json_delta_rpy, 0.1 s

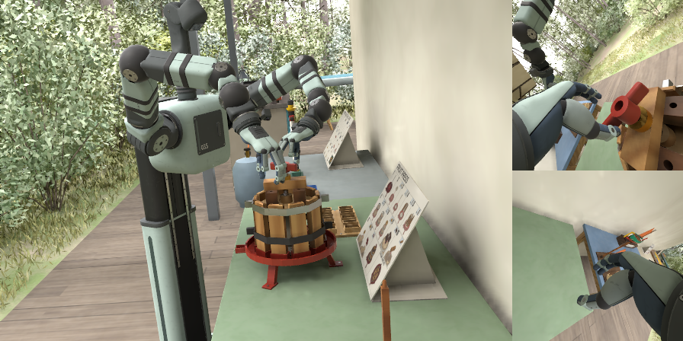R 577 -349 387, 0 1 -100, 92 -39 0, 53, tips 13 6 104, 20 72 105, 6 72 105, -8 34 55. L 446 -56 334, -6 -36 -93, 16 92 -36, 59, tips 15 -2 104, 20 -74 106, 5 -74 105, -8 -34 55. Base. Camera 1204 -1299 686, -56 80 -24, 83 55 -10

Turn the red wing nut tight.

{"right": {"grip": 0.66}, "left": {"position": {"x": -8.2, "y": -13.3, "z": 0.0}, "grip": 0.72}}
